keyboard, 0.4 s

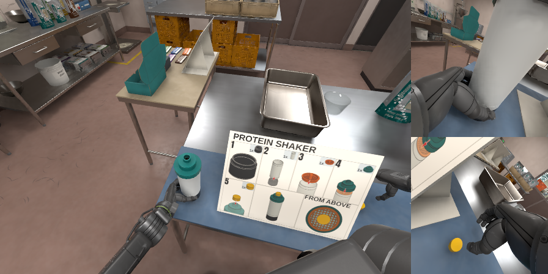R 554 566 285, 0 100 1, -30 -1 95, 46, tips 13 10 104, 18 68 105, 3 68 105, -10 69 102, -23 71 92. L -60 628 318, 76 50 41, 48 0 -88, 65, tips 14 0 104, 18 -78 105, 4 -79 105, -10 -76 102, -23 -76 91. Base. Camera 662, 0 73 68, 100 0 0

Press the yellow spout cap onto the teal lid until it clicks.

R> f24 s5 L> x15 thumb -1 0 0
